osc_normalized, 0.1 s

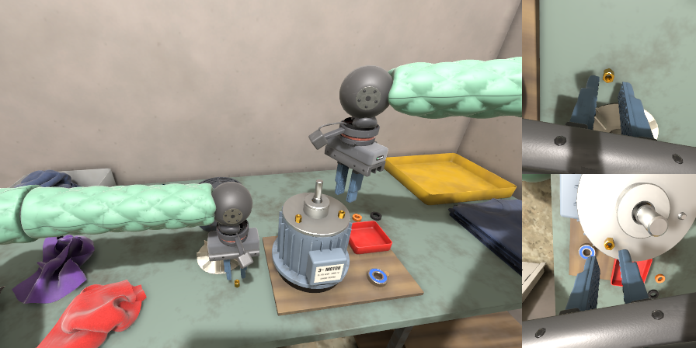R 504 -368 259, 0 0 -100, 99 17 0, 23. L 555 -127 48, 0 0 -100, 22 98 0, 23. Camera 146 -37 567, 81 -31 -50, -36 -93 0

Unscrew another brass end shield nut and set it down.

[0.002, 0.001, -0.041, 0.000, 0.002, -0.289, 0.59, 0.000, 0.000, 0.000, 0.000, 0.000, 0.000, 0.58]
